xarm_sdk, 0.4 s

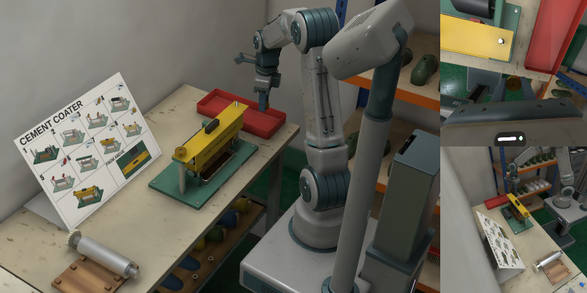R 423 -284 175, 1 0 -100, 34 -94 0, 31. Base. Camera -352 1030 1208, 46 -64 -62, -81 -59 1
arm.set_servo_cartesian([423.5, -284.1, 174.9, 179.7, -0.5, 19.6])
arm.set_gripper_position(238)
base.move(0.0, 0.0, 0.0)

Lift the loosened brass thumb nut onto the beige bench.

arm.set_servo_cartesian([403.0, -295.4, 90.5, 180.2, -0.4, 3.3])
arm.set_gripper_position(178)
base.move(-0.1, 0.0, 0.0)
